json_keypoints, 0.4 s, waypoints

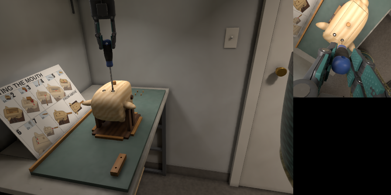R 714 -260 1225, 0 2 -100, -87 -50 -1, 31. Base. Camera 293 341 1329, 37 -83 -42, -92 -39 -4
{"arm": {"points": [713.3, -262.3, 1345.0, 735.9, -247.7, 1225.3, 691.7, -272.9, 1224.7]}, "base": [0.0, 0.0, 0.000]}

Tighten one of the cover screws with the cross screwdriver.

{"arm": {"points": [711.9, -262.0, 1342.7, 721.1, -262.8, 1222.6, 701.1, -262.6, 1222.7]}, "base": [-0.1, 0.0, 0.000]}
